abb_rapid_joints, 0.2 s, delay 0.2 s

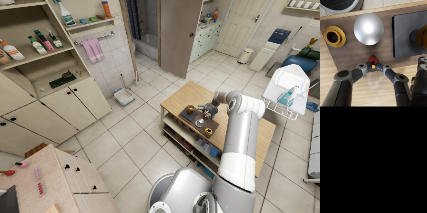R joints -14 65 3 68 -14 52 -70, 721 196 70, 2 6 -100, 32 94 6, 8, tips 0 -17 176, 30 120 161, 0 14 177, -30 119 162. Torso joints 918. Base. Camera 0 202 941, 49 37 -78, 60 -80 0
MoveAbsJ [-13.6,65.5,3.1,68.3,-13.6,51.7,-69.9], vmax, fine, tool0;
g_MoveTo 7.7;
Set_thumb [0.0,-17.1,175.5];
Set_index [30.3,119.8,161.3];
Set_middle [0.0,13.9,177.3];
Set_ring [-30.3,119.4,161.6];
Set_torso [918.5];
Set_base [0.0,0.0,0.0];

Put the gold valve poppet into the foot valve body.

MoveAbsJ [-13.5,63.0,3.1,69.6,-14.0,53.0,-70.3], vmax, fine, tool0;
g_MoveTo 0.0;
Set_thumb [0.0,-9.7,172.9];
Set_index [30.3,106.5,170.3];
Set_middle [0.0,3.8,173.0];
Set_ring [-30.3,106.9,169.9];
